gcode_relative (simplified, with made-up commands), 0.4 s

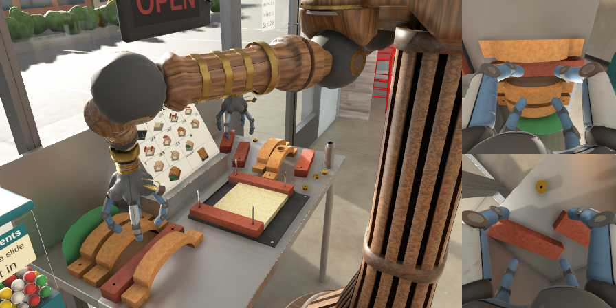R 760 -482 88, 0 0 -100, -8 100 0, 157, tips 0 -89 179, 87 0 179, 0 88 179, -88 0 179. L 565 427 157, 0 0 -100, -71 71 0, 90, tips 0 55 179, 54 0 179, 0 -55 179, -55 1 179. Base. Camera -125 1025 787, 47 -77 -43, -86 -50 -4

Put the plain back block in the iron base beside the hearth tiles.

T1 G91 G1 X24.0 Y2.6 Z0.9 A-0.5 B0.9 C-15.7 S128.7
T1 M100 (thumb) 0.0 9.9 0.0
T1 M100 (index) -14.7 0.0 -0.1
T1 M100 (middle) 0.0 -14.9 -0.1
T1 M100 (ring) 14.4 0.0 -0.1
T2 G91 G1 X0.0 Y0.0 Z0.0 A0.0 B0.0 C0.0 S89.3
